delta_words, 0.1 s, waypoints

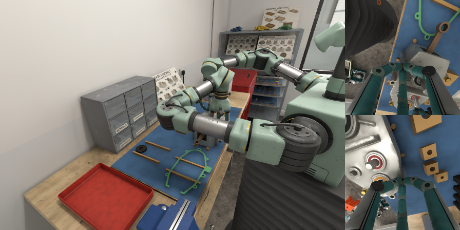R 183 434 878, 0 100 0, -16 0 99, 6, tips 0 -10 147, 10 6 146, -10 5 146. L 198 433 674, 0 100 0, -95 0 -31, 6, tips 0 11 146, 8 -6 146, -10 -5 146. Base. Camera 567, -3 47 88, 100 6 0

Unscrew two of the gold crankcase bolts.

R away 1 ccw 47 close 6t500505498i496498498m506499497 L down 1 away 1 ccw 48 close 6t500496498i497503498m504503498 B500500500
